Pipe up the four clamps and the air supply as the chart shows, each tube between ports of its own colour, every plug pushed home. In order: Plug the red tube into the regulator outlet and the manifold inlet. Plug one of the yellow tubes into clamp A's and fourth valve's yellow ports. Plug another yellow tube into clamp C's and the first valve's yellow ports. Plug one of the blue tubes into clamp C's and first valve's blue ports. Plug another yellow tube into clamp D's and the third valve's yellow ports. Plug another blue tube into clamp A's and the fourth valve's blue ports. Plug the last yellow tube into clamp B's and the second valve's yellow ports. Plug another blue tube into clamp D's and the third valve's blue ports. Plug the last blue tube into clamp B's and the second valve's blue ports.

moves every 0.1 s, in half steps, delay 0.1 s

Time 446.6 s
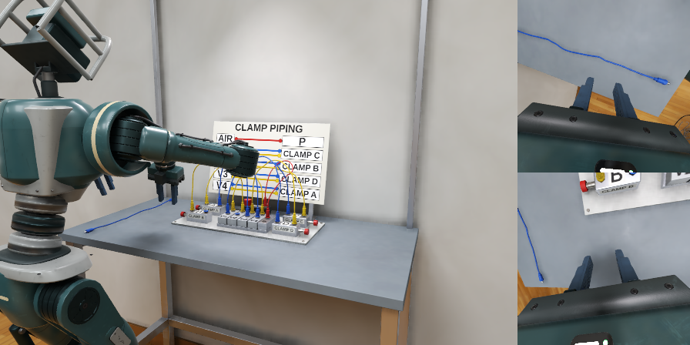C511 R423587574496597525594512469041e489543521 L358587612524596518466525409035e274512596

R457498503486506507500 L524498545514524508500
R441498505480508511500 L533498565520534513500
R428498505475510513500 L541496577526544516500
R421498505473510512500 L544496583528548517500e560482527
R418498503472510514500 L546496584528548517500e561484525
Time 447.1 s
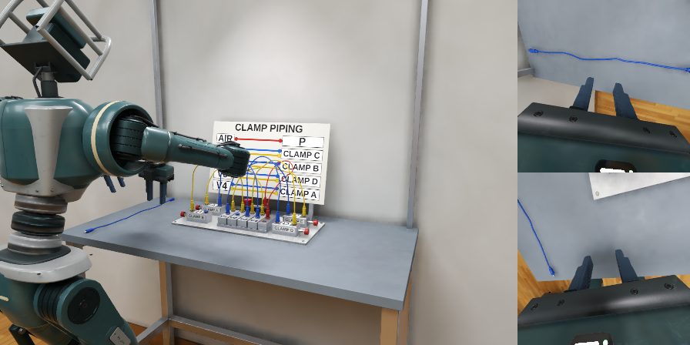C511 R411586575490599511591513461041e481545532 L365586625520594526442533425035e284509602

R420498504472512514500 L546496584528548517500e558490521
R421496507472512514500 L548496584528548517500e557494519
R419496506473512512500 L548498584528548515500e556498516
R421498507475510513500 L547496582528548515500
R419498506474512515500 L547496582530548517500
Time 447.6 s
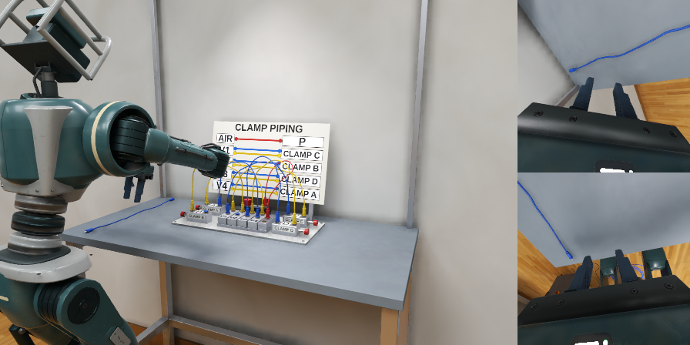C511 R390586576479597487585512449041e464548546 L377586648521589540412535467035e300507607

R419500506472512514500 L549498583530548517500
R421504505472512514500 L549504583528548515500e545532513
R421518505474512515500 L547516582528548515500e543544512
R421534507474512515500 L547534582530550517500e554548511
R422552507475510513500 L546550579530548517500e563550506
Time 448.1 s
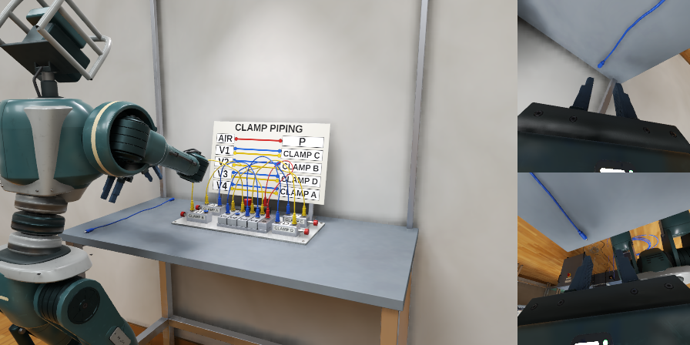C511 R368587578465588467578507437041e447553553 L390587669528581551404523516035e313513611

R429562508475510513500 L542562573528546515500
R443564506478510510500 L533566558523540512500
R459558504483508508500 L524560541518532510500
R479544502491506505500 L513544521511518505500
R493528501 L505528509505508502500
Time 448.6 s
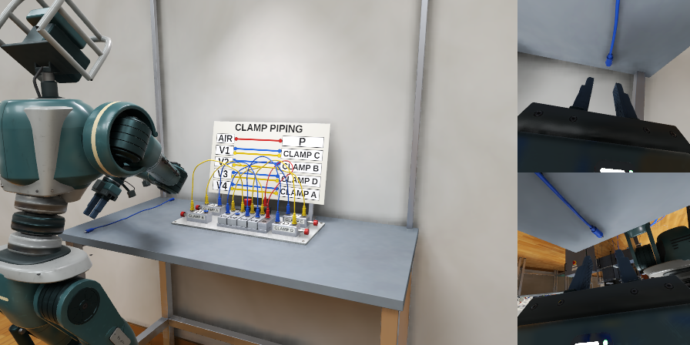C511 R351602579453575452571500430041e430562553 L400602686538574555416502555035e328529611

R500514500
R503504499500500500500 L499504502
R502500501
hold
hold
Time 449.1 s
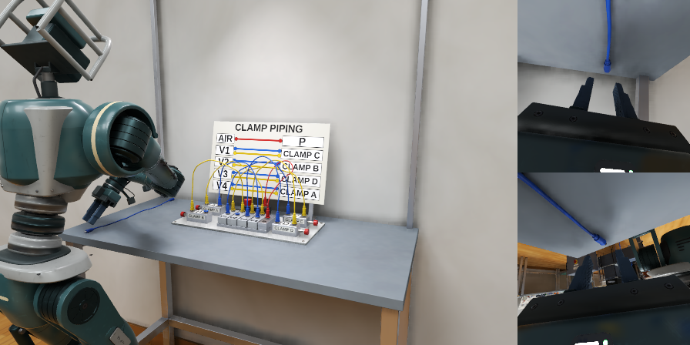C511 R351606579452573452570500429041e429564552 L401606687539573555418500558035e330532611

hold
hold
R501500498 L501500498
hold
hold
hold
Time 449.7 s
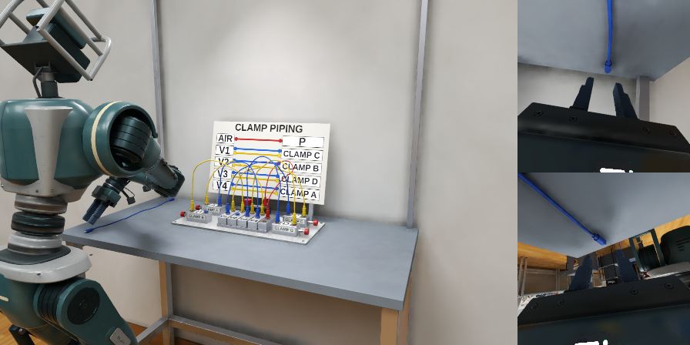C511 R351606579452573452570500429041e429564552 L401606687539573555418500558035e330532611

R500504500500500500491 L500506500501500498492
R500510500 L500510500
R500520500 L499520502500498500500
R497526501499500502500 L499526502
R497530501 L500532500
R499530502 L499530502
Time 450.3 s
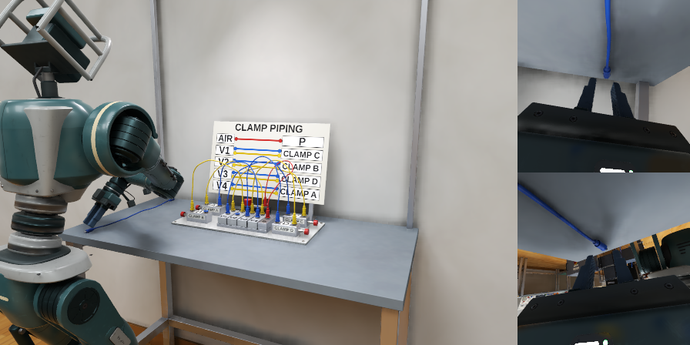C511 R351609579452573452570500429032e428565551 L401609687539573556418500557027e331535610

R500522500 L499524502
R500514500502500501468 L502512501502500501473
hold
L503506499
hold
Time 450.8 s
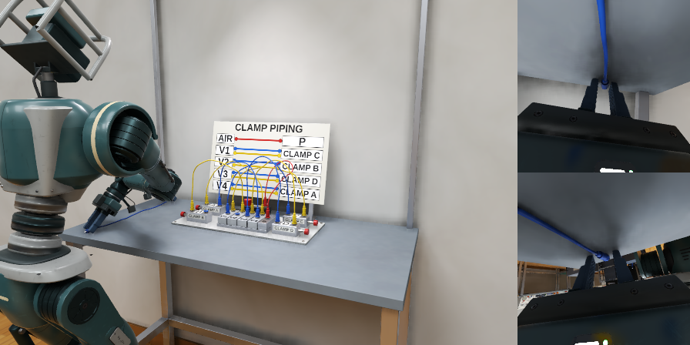C511 R350613579451573452571501429032e427566550 L401614687539573556418500557016e333539609

hold
hold
hold
hold
hold
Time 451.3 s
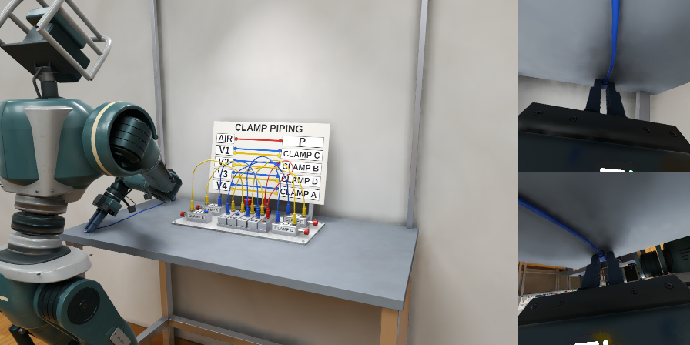C511 R351613579451573452571501429013e427566550 L401614687539573557418500557011e333539609

hold
L497504501
R500496500 L497496503498498499500
R507484499503498499500e515488505 L497482503496494498500
R530458491512490499500 L497456503489486495500
R563436482518482499500 L497434503482478492500
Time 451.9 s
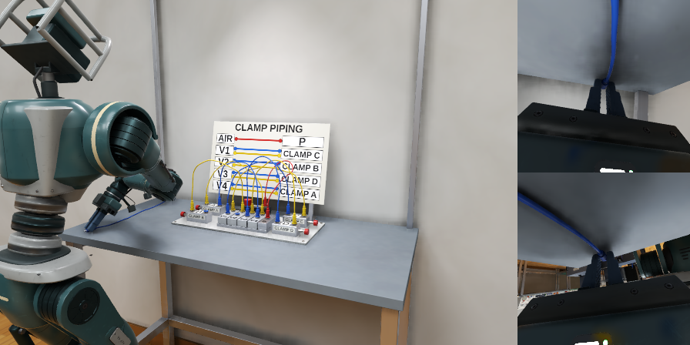C511 R351612579452573452571501429012e428566551 L400613688538573556417501555011e332537609

R605422470527474499500 L493420501473466488500e492448508
R637420462531468498500 L487420494466458487500e494440504
R655422457536464498500 L479422482464454487500
R660430454537464496500 L475430467463452486500
R654452458535464496500 L473450453463454484500
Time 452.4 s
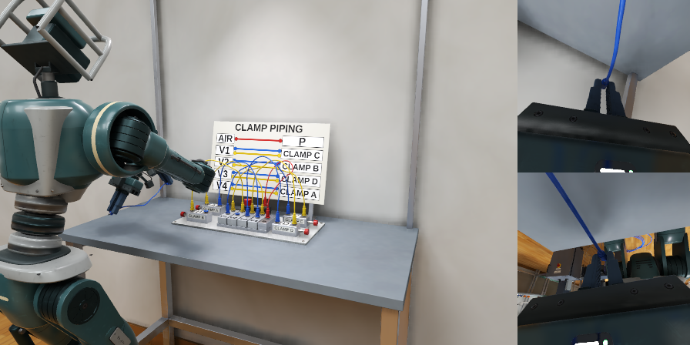C511 R379593571462585463585516450012e458558545 L398593687530582548405520524011e330524611

R650470461535464496500 L471470441463454484500
R647488464537462496500 L469490427461452485500
R639498467537464496500 L472500415461454485500e452472499
R633504471537464496500 L470506404463454486500
R628504473537464496500 L470506395463452486500
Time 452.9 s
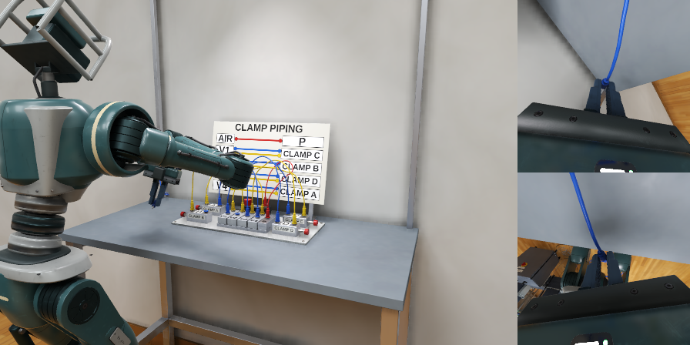C511 R418586561473595484596525487012e486550521 L390586670526592530410534473011e318514611

R619504478537464496500 L472508385461452485500
R613504482537464496500 L477506378462454483500e438486488
R605504485537464496500 L480506371463454484500e439482484
R597504488537466495500 L485506365462452483500e444490484
R589504497539472495500 L500506360460448482500e455496487
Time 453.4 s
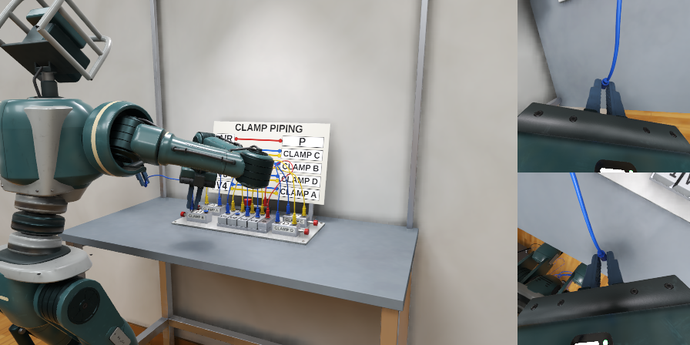C511 R449587555476597508594521527012e498542486 L384587640530595511437529428011e301509608

R581502509538480497500 L517508361462446481500
R570502520538494497500 L543506372466444478500
R559502526536508498500 L561504385468444477500e520516509
R545502533532524497500 L579504410476448476500e543528517
R533502539527538499500 L592504435484452478500e563536521
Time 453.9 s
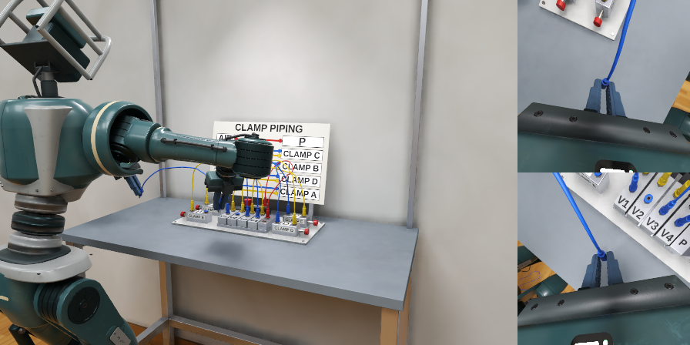C511 R468588558477590538590506542012e497531465 L391588606545589500483508402011e297510607

R519502541522546501500 L599502463490456478500e576540520
R511500540517552501500 L599500483495462481500e583540515
R506500540515556500500 L597500497501466483500
R506500542515558500500 L596500501504466486500
R510500548515554500500e504542550 L600500502504468486500
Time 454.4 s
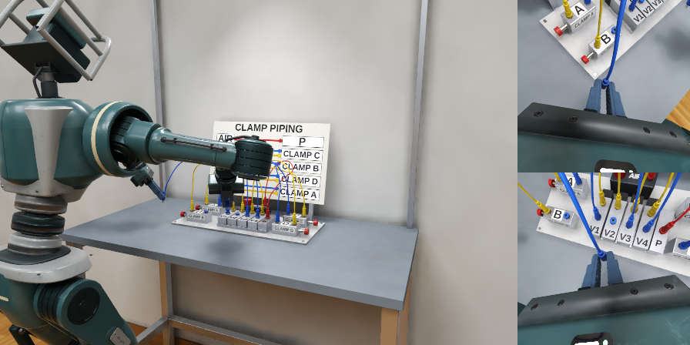C511 R474588569500581559600500501012e497534466 L416588596558580513521500402010e317520612

R514502552513548499500 L605500505505472485500
R516504557514534498500 L602504512506480485500
R518510558513520495500 L590508518506488487500e572532481
R519518552511510494500 L572516521505494489500e554528482
R516526544511504496500 L552526521507498490500e537528486
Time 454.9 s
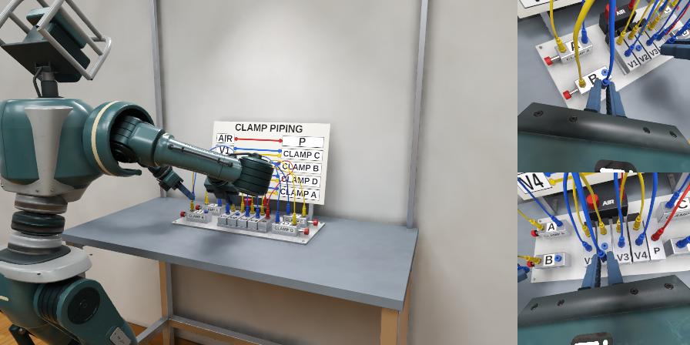C511 R477589583524572565594500466012e497546480 L442589598563572529541500409010e340530609

R512528532 L533528519505498493500
R509522519 L519520513
R504510511 L510510507
hold
hold
